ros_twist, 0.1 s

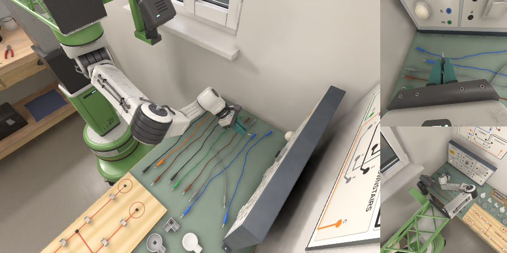R 846 294 967, 73 22 -64, 29 -96 0, 10. Base. Camera 994 -226 1691, -39 43 -81, 76 65 -2

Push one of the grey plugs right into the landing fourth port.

twist: {linear: {x: 0.253, y: -0.124, z: -0.021}, angular: {x: 0.03, y: -0.01, z: -0.71}}
gripper: {position: 0.000}
cmd_vel: {linear: {x: 0.000, y: 0.000}, angular: {z: 0.00}}
